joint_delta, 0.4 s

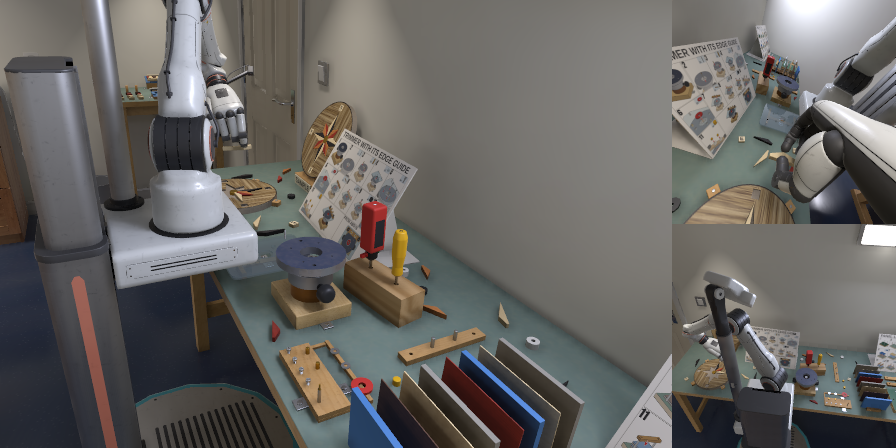R joints -70 27 95 -58 123 136, 296 364 1035, 19 -14 -97, -19 -98 10, 1, tips 24 49 155, 26 80 157, 9 62 97, -14 58 87, -31 57 78. Torso joints 574. Base. Camera -112 -1015 1434, 43 80 -41, 89 -45 4

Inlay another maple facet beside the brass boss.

R449655349534486536500t500503499i500497499m500500500r500500500l500500500 B500500500
